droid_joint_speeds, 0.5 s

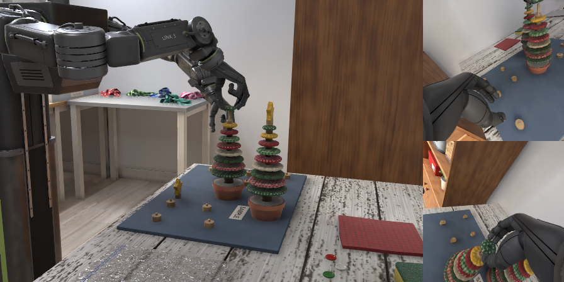R joints 81 31 -78 101 63 -65 44, 552 -5 255, -4 11 -99, 86 50 2, 26, tips 12 20 104, 20 58 105, 5 59 106, -9 36 47, -18 35 43. L joints 69 77 -91 122 59 -35 53, 454 230 141, -6 -33 -94, -98 18 0, 26, tips 12 -20 105, 20 -58 106, 5 -59 106, -8 -34 56, -18 -33 50. Torso joints 748. Base. Camera 843 -1085 409, -29 93 -22, 95 30 1

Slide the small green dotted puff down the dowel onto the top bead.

[-0.05, 0.00, -0.02, 0.00, -0.05, 0.04, 0.00, 0.86, 0.000, 0.000, 0.000, 0.000, 0.000, 0.000, 0.000, 0.000, 0.000, 0.000, 0.000, 0.000, 0.000, 0.000, 0.000, 0.00, 0.00, 0.00, 0.00, 0.00, 0.00, 0.00, 0.68, 0.000, 0.000, 0.000, 0.000, 0.000, 0.000, 0.000, 0.000, 0.000, 0.000, 0.000, 0.000, 0.000, 0.000, 0.000, 0.000, 0.000, 0.000, 0.000]
